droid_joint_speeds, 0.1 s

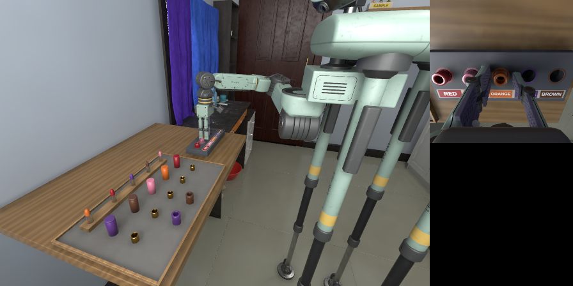R joints 83 98 -79 121 -76 95 -138, 601 -146 49, -1 1 -100, -4 -100 -1, 38. Torso joints 555. Base. Camera 313 681 419, 25 -87 -43, -96 -29 1

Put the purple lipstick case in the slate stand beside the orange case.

[0.00, 0.09, 0.17, -0.06, 0.16, 0.10, -0.01, 0.69, 0.001, 0.000, 0.000, 0.00]
